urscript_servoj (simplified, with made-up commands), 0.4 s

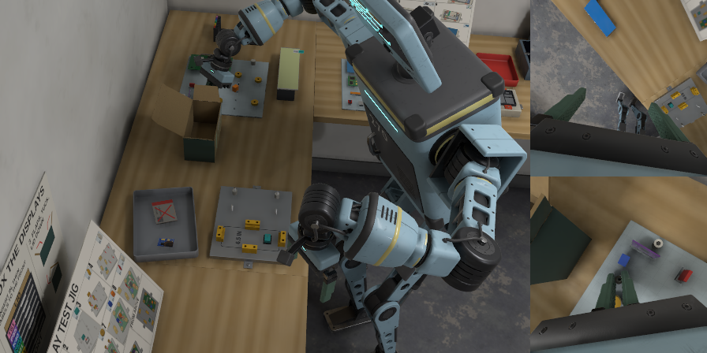R joints 85 93 -91 93 -78 39 -26, 419 -585 25, 40 14 -91, 32 -95 0, 12. L joints 129 55 -88 89 100 -106 45, 512 361 306, 0 0 -100, 17 -98 0, 110. Torso joints 447. Base. Camera 958 1077 1430, -30 -64 -71, -93 38 5
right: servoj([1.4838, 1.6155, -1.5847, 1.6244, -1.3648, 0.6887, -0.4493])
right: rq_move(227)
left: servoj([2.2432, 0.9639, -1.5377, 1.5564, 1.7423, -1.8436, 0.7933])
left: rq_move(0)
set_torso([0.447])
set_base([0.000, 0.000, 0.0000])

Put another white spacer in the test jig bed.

right: servoj([1.5556, 1.7119, -1.5276, 1.7034, -1.3677, 0.8178, -0.4362])
right: rq_move(255)
left: servoj([2.2433, 0.9627, -1.5378, 1.5537, 1.7420, -1.8438, 0.7918])
